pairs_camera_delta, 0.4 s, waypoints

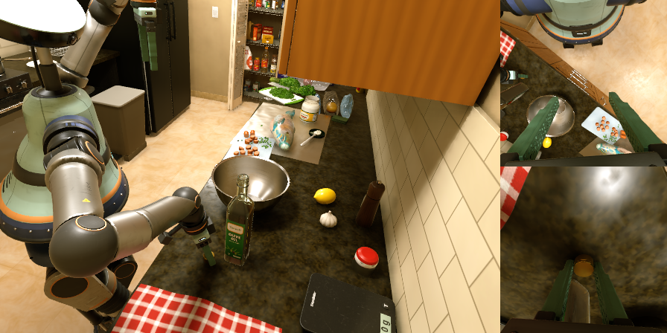R -115 252 862, 16 75 64, -43 -53 73, 32. L -282 -296 857, -8 83 56, -50 -52 70, 80. Camera 715, 8 -83 -56

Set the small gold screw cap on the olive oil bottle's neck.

R: position x=-15 y=+9 z=-20 grip=-31
